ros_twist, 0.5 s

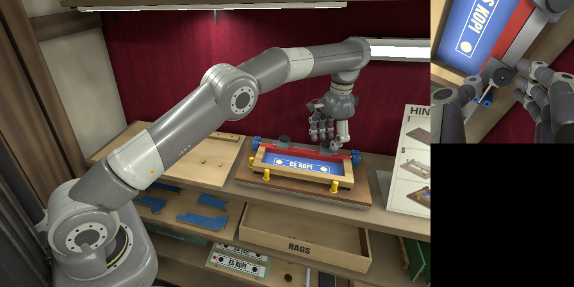R 803 -11 104, 1 3 -100, 37 93 3, 44, tips 0 -35 176, 30 32 178, 0 33 178, -30 32 178. Camera 116 -448 582, 42 73 -54, 85 -52 -5

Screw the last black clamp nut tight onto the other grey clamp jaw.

twist: {linear: {x: 0.000, y: -0.004, z: -0.005}, angular: {x: 0.00, y: -0.01, z: 1.64}}
gripper: {position: 0.036}
thumb: {thumb_x: 0.000, thumb_y: 0.012, thumb_z: 0.000}
index: {index_x: 0.000, index_y: -0.008, index_z: 0.001}
middle: {middle_x: 0.000, middle_y: -0.013, middle_z: 0.000}
ring: {ring_x: 0.000, ring_y: -0.013, ring_z: 0.000}
